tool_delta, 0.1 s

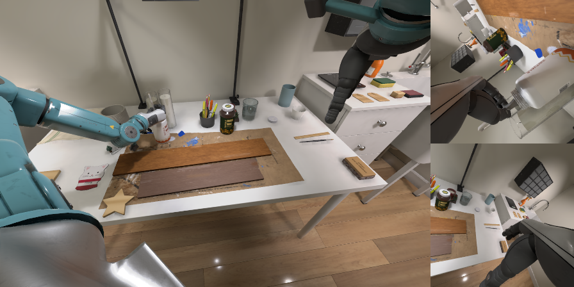R 228 151 276, 0 100 0, 60 0 80, 96, tips 15 -12 123, 21 106 124, 4 106 125. L -262 368 615, -38 11 92, -92 1 -38, 1, tips 14 -39 124, 19 -55 125, 4 -55 125. Camera 546, 0 68 74, 100 0 0

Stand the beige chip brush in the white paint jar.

L486494502499507507499t501481492i500513495m500506497
